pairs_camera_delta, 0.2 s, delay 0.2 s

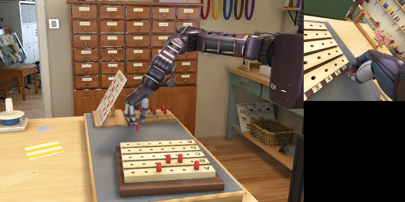R -47 66 1040, -1 96 27, -87 12 -47, 5, tips 13 29 104, 20 45 105, 5 48 105, -8 36 47, -18 35 43. Base. Camera 480, 2 -96 -27

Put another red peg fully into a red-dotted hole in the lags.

position x=-12 y=+37 z=-109 rotation rx=-0.3 ry=-8.9 rz=-2.3 grip=-5 thumb thumb_x=+1 thumb_y=+10 thumb_z=-3 index index_x=-1 index_y=-4 index_z=-2 middle middle_x=+0 middle_y=-5 middle_z=-2 ring ring_x=+0 ring_y=+0 ring_z=+0 little little_x=+1 little_y=-1 little_z=+1 | base forward=+0 left=+0 turn_left=+0.0
